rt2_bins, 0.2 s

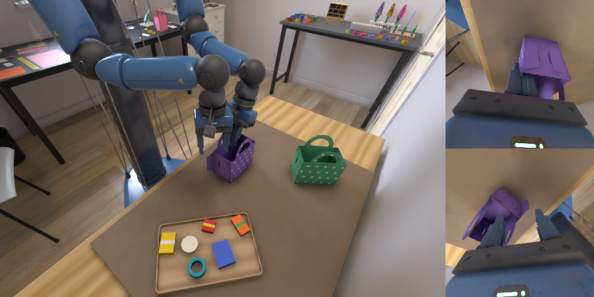R 471 -57 130, -1 1 -100, -67 -74 0, 60. L 468 36 86, -1 -34 -94, 100 -1 -1, 5. Base. Camera 768 -385 552, -45 56 -69, 77 64 2

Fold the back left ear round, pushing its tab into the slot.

0 128 128 114 128 128 128 91 128 128 128 128 128 128 239 128 128 128
